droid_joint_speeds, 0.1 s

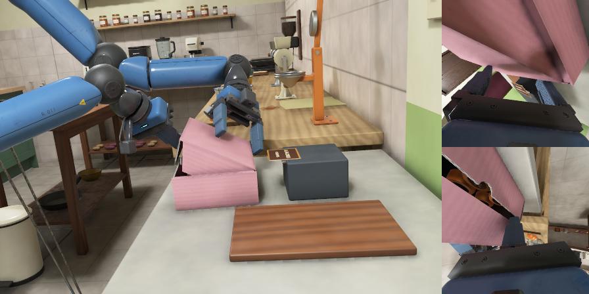R joints -31 -7 111 14 -59 -46, 460 67 92, 50 55 -67, -86 38 -33, 0. L joints -2 32 56 52 -93 -50, 599 20 92, -10 -78 -62, 76 34 -55, 94. Torso joints 741. Base. Camera 527 -826 293, 4 97 -25, 99 -6 -9

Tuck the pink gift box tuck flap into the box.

[-0.02, 0.02, -0.04, -0.11, 0.06, 0.01, 1.00, 0.00, -0.01, 0.01, 0.00, 0.00, 0.00, 0.00, 0.000, 0.000, 0.000, 0.00]
